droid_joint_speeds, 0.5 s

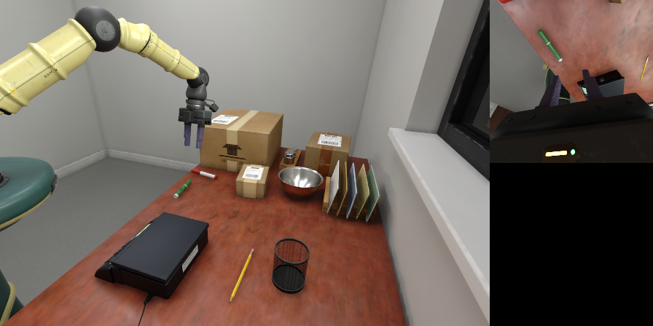R joints -14 51 6 71 -11 72 -11, 601 145 207, -18 -16 -97, 57 -82 3, 42. Torso joints 670. Camera 393 -693 527, 40 81 -42, 90 -44 2

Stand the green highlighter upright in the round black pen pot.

[-0.26, 0.44, 0.03, -0.32, -0.09, 0.01, -0.03, 0.62, 0.000]
